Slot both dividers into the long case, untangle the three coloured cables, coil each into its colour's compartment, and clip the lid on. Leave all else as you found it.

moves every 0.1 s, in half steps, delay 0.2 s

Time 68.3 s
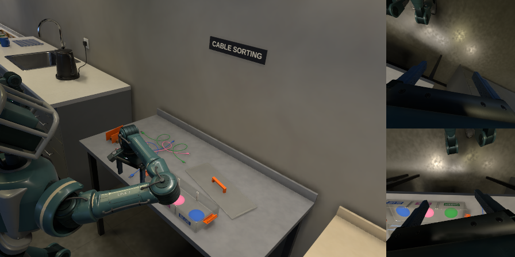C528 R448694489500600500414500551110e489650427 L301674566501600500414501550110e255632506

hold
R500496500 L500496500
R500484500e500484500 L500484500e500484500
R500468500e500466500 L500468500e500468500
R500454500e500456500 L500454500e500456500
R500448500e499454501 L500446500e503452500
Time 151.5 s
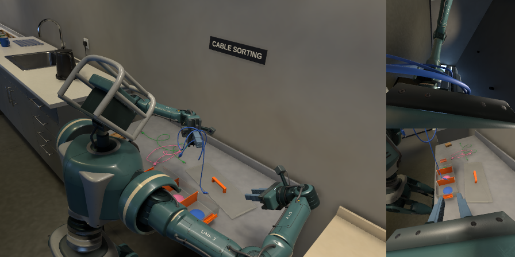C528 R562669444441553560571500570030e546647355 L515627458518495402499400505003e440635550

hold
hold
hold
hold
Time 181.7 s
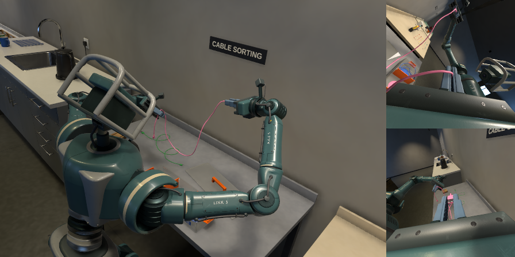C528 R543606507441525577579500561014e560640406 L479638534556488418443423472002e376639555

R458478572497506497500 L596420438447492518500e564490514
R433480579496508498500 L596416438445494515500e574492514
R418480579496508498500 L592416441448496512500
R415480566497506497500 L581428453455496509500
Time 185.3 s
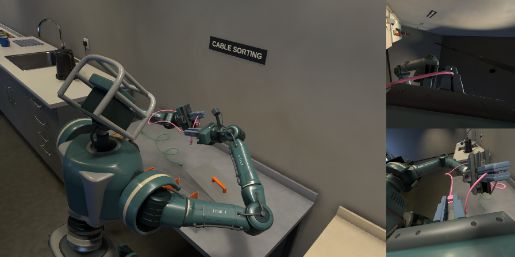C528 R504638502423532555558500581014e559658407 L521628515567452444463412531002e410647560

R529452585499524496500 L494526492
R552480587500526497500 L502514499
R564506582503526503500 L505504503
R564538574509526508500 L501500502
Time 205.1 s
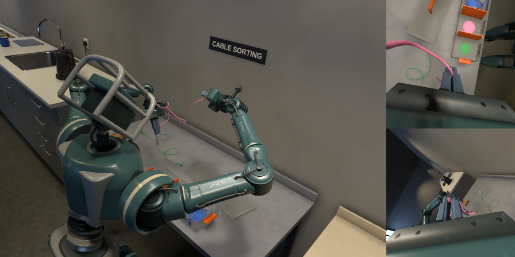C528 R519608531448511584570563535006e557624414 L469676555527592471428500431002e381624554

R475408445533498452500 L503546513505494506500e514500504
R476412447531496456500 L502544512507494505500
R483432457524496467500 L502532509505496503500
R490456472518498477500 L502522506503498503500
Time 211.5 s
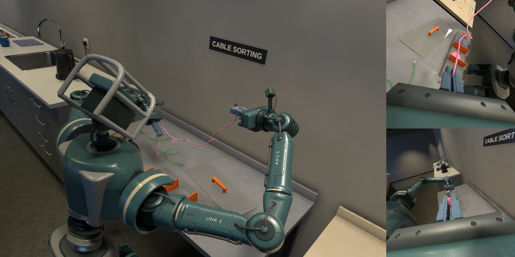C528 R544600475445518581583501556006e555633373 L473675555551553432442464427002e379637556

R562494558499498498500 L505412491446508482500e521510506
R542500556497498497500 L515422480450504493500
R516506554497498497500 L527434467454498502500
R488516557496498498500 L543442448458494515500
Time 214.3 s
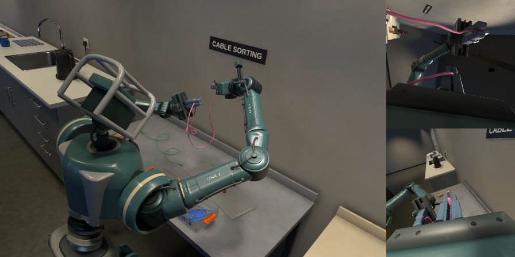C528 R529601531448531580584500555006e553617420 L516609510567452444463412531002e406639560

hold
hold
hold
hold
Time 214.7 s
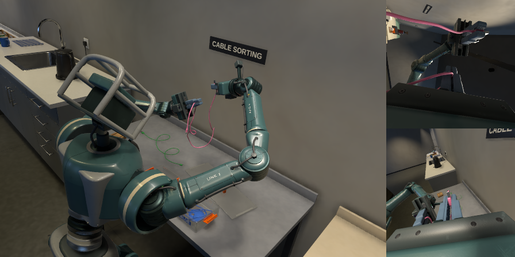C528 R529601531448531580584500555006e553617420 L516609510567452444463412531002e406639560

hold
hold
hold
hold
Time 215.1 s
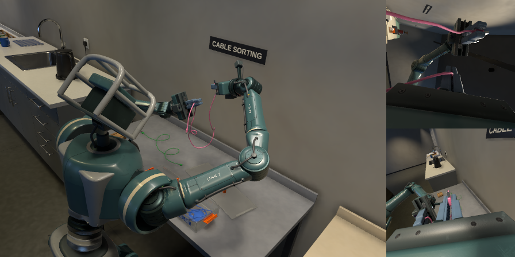C528 R529601531448531580584500555006e553617420 L516609510567452444463412531002e406639560

hold
hold
hold
hold
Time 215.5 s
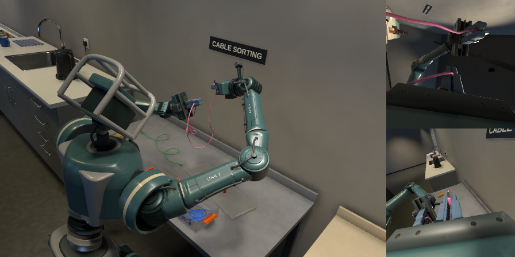C528 R529601531448531580584500555006e553617420 L516609510567452444463412531002e406639560

hold
hold
hold
hold
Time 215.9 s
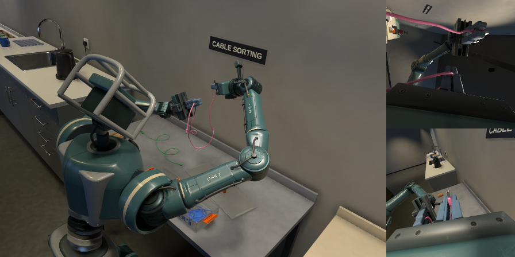C528 R529601531448531580584500555006e553617420 L516609510567452444463412531002e406639560

R482494500499496498500 L501498502
R458488496496492498500 L504498505
R429482481495484497500 L508498509
R411484462493476495500e490478498 L512498511
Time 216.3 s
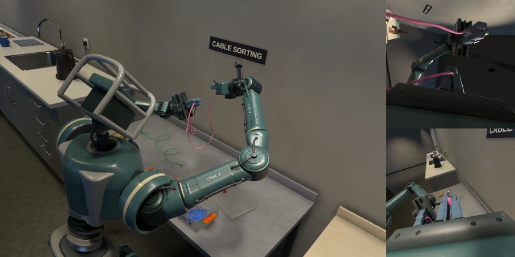C528 R528600531447531579583500556006e553616420 L516609510567452444463412531002e406639560

R405490449497472497500e497488490 L515498511
R409502444501470502500e507508489 L512498511
R422528440509470511500e523544478 L512490511
R440558441515472521500 L513482513
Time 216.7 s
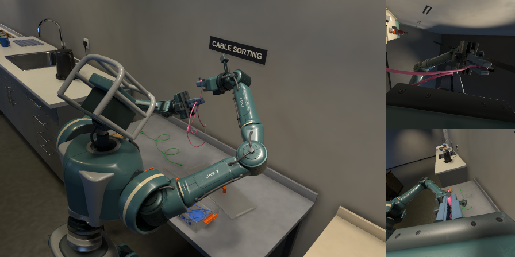C528 R511597524437535569574500567006e551613420 L519608512567452444463412531002e408639560

R462590448519478526500 L513470513
R478612464519484526500 L513460513
R487630487514490520500 L512452511
R494638508507494512500e507604489 L512448511
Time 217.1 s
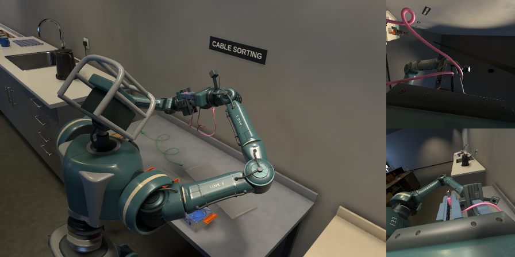C528 R498608512422520559560500580006e558628414 L521605515567452443463412531002e410636559

R494638518505498506500e497588500 L510446512e508464494
R494640521502500506500e491588502 L509446511e506462492
R493648519498498504500e485590504 L507438512e508462491
R486676514491494502500e478594505 L506414516e508454488
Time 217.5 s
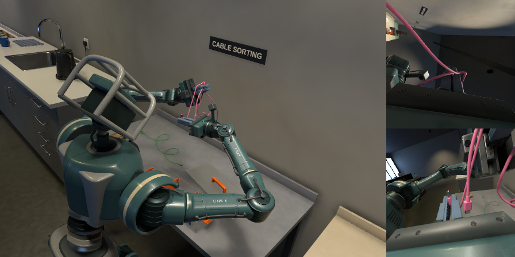C528 R496635512418506556557499582006e560651411 L524595517567452443463412530002e412630558

R483682514490494506500e471596506 L508402509500500503500e510438484
R496638517499500506500e470584507 L513444503e513460487
R497612515501500504500e472566507 L508460509e508476491
R499576511 L505478509e506488495
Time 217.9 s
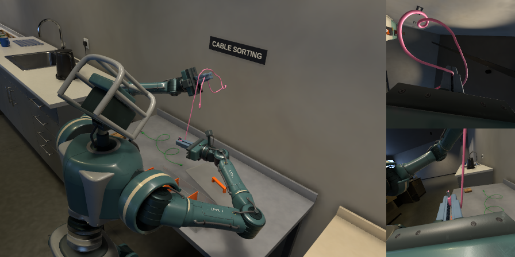C528 R494664516417502556556500583006e555670412 L525583519567452444463412531002e414623556

R503528500499502496500 L501506502e501504502
R508486488496502493500 L496538495e496522508
R515440474493500488500 L492578494e492544515
R520410462489498483500 L489610491e487564519
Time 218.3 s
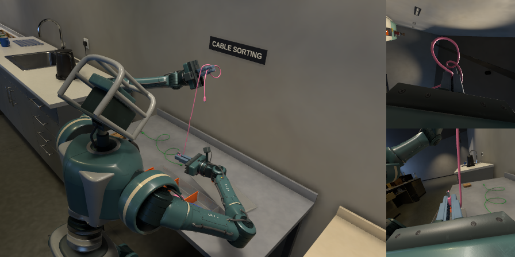C528 R494681517417501556556500583006e551679413 L527578520568452444463412531002e416620555

R522392455487500482500 L487628487e486574517
R524384451487500482500 L487636485e487576513
R523384452487500482500 L487634485e486572509
R522382461487500482500 L486632483e491568505
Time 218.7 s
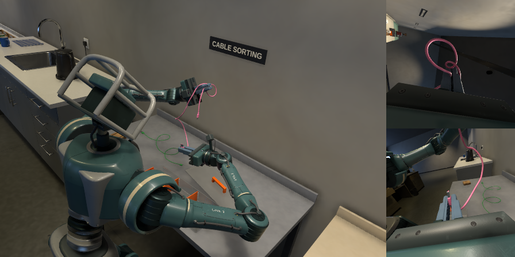C528 R498664510418514556556500583006e558662407 L525599519568452444463412531002e413632559

R512388490487504485500 L483614483e488556502
R504398523490510488500 L482588481
R503414557492516491500 L484562484
R513432578495522494500 L487542487
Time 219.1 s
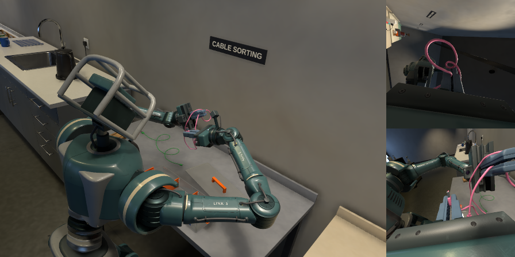C528 R503640503422530555557500582006e561642402 L521626515568452445463412531002e410646560

R533456587499524498500 L496522495
R553482586502526499500 L501512502
R565514581505526503500
R567542574509526505500
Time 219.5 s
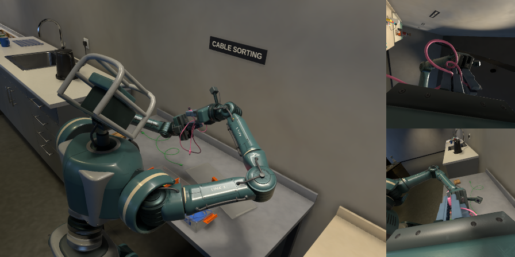C528 R506626518431536563568501573006e558629414 L519636513568452444463412531002e409652559

R560578562515524511500 L497500497
R548606546519520513500 L494498492
R533628524519512513500 L494498492
R519632507515506508500
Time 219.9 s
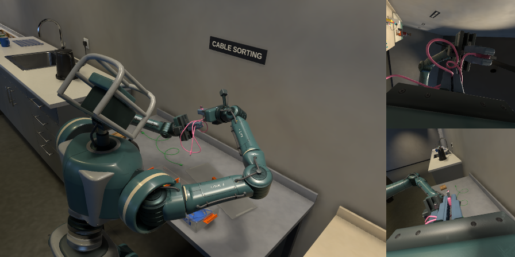C528 R519633533442529576580500560006e558635419 L519637513568452444463412531002e409652559

R510632497511502507500e492604484 L497498497
R506624492508500506500 Le503498500
R505598493505500503500
R501558494504498502500
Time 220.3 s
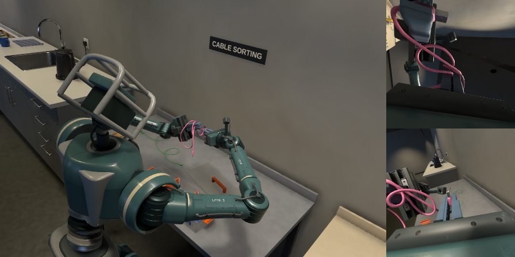C528 R523660536445516582583500555006e558658417 L518637512568452444464412531002e408653559

R499528498503500500500
R500508500
hold
hold
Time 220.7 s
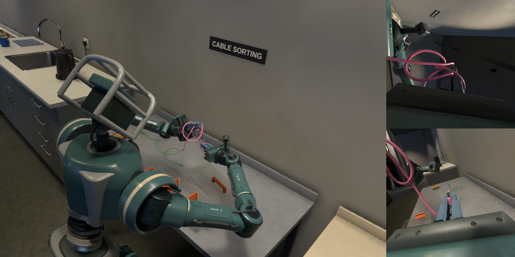C528 R524675535445512583583500555006e555670415 L518636512568452444463412531002e408652560

hold
hold
hold
hold
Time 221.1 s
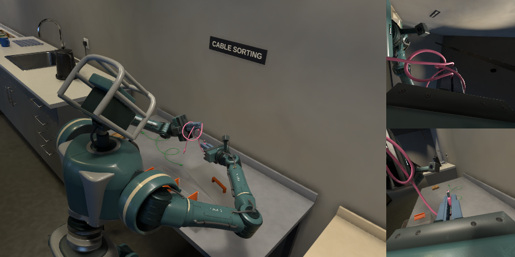C528 R524675535445512583583500555006e555670415 L518636512568452444463412531002e408652560

hold
hold
hold
hold
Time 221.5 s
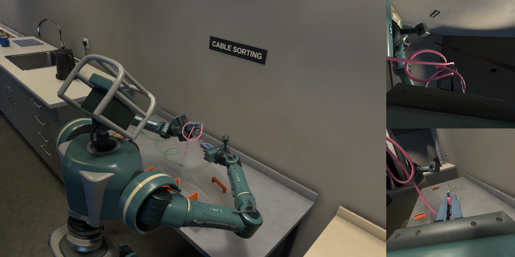C528 R524675535445512583583500555006e555670415 L518636512568452444463412531002e408652560

R487510490 L487508490
R472518479 L473518481
R460528468 L460528468
R452534462 L452532462
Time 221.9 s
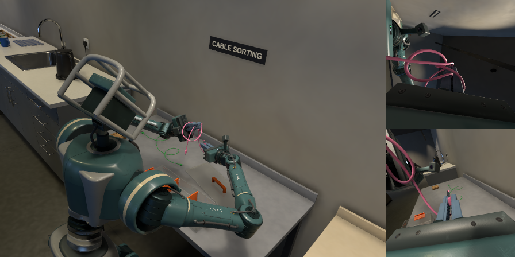C528 R523675534445512583583500555006e555670414 L517637511568452444463412531002e407652560

R450538459501498502500 L448534457e466518497
R448536460 L448534460502502499500
R448534460 L448536460
R451532463 L452534462
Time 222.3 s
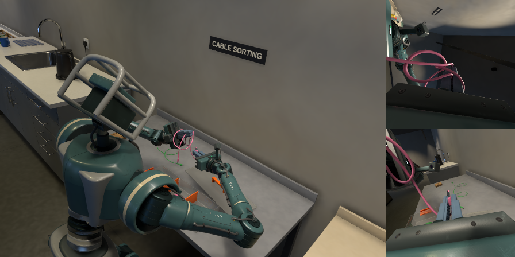C528 R514682527445512583583500555006e555674407 L508643504568452445463412531002e400657559

R462528470 L463526468
R474520478499500498529 L474518478
R485510489 L485510489
R495502497
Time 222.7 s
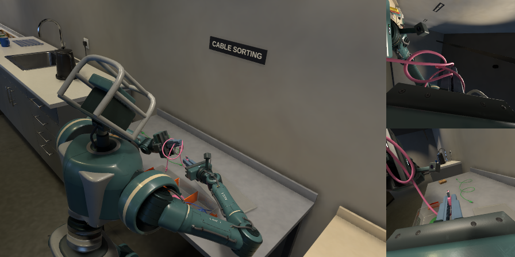C528 R504688519445511583583500556006e553678401 L498650496567452444463412531002e394661558

hold
hold
hold
hold
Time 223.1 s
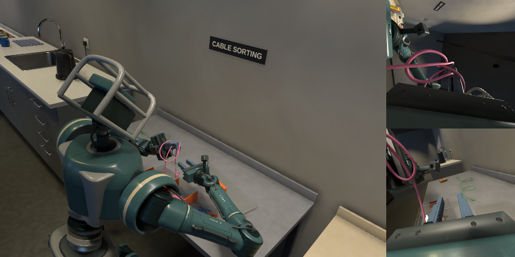C528 R502690518445512583583500555035e553677401 L496652495567452444463412531002e393662557

hold
R502500499
R511498485
R523496465
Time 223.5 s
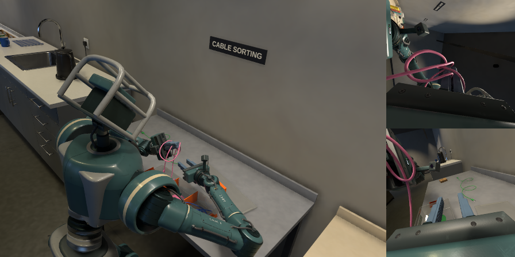C528 R502690518445512583583500556035e553677401 L496651495567452444463412531002e393662557

R539490444
R551488426
R559484417496498498500
R563480413493496495500
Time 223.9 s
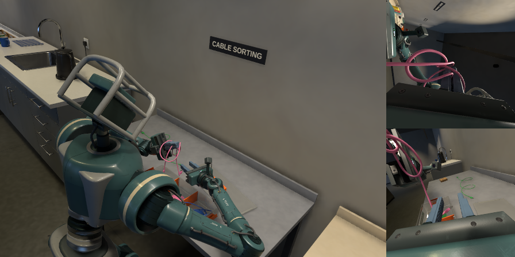C528 R506689511445512583583500555035e553677393 L496651495567452444463412531002e393662557

R564474415489492491500e498436423
R569470414484490487500
R572464414482490484500
R574464414477488482500
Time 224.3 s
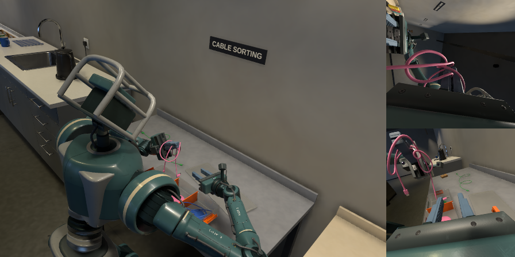C528 R519685493443518580582500558035e552668374 L496651495567452444463412531002e393662557

R573462416476486481500
R573462416477488482500
R573462416479490484500
R573464418483490486500
